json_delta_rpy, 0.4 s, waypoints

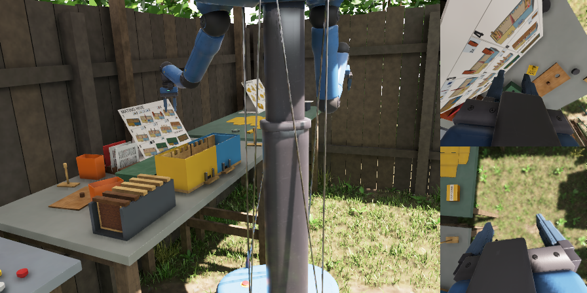R 450 -434 304, 50 -17 -85, -31 -95 0, 94. L 634 451 225, 0 0 -100, -2 -100 0, 40. Base. Camera -1364 328 505, 97 -7 -25, -9 -99 -6

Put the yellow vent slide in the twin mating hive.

{"right": {"position": {"x": -0.7, "y": 1.0, "z": 0.7}, "rotation": {"roll": -0.1, "pitch": 0.0, "yaw": 0.0}}, "left": {"position": {"x": -0.6, "y": 0.9, "z": 0.0}, "rotation": {"roll": -0.1, "pitch": -0.1, "yaw": 0.0}}, "base": {"forward": 5.1, "left": -0.9, "turn_left": -2.0}}
